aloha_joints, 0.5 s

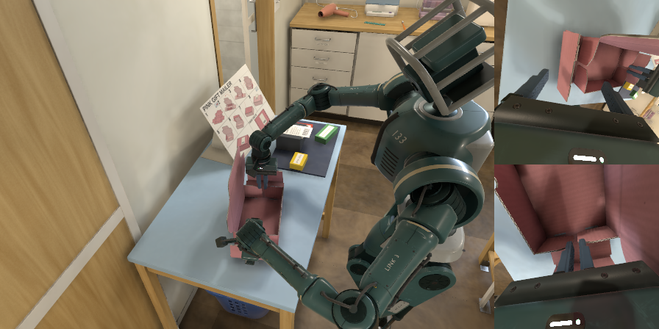R joints 73 26 -88 79 76 -82 -38, 512 -115 70, 0 0 -100, 100 5 0, 12. L joints 55 54 -63 97 91 -66 36, 487 191 119, 11 -51 -85, 2 -85 52, 100. Torso joints 455. Base. Camera 317 850 1019, 19 -74 -65, -98 -20 -6
[0.957, 0.936, -1.102, 1.687, 1.595, -1.150, 0.633, 0.91, 1.271, 0.445, -1.538, 1.384, 1.324, -1.431, -0.669, 0.10, 0.455, 0.000, 0.000, 0.000]

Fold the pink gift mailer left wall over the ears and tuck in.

[0.794, 0.823, -1.084, 1.526, 1.684, -0.958, 0.417, 0.91, 1.266, 0.441, -1.542, 1.373, 1.320, -1.426, -0.673, 0.11, 0.455, 0.000, 0.000, 0.000]
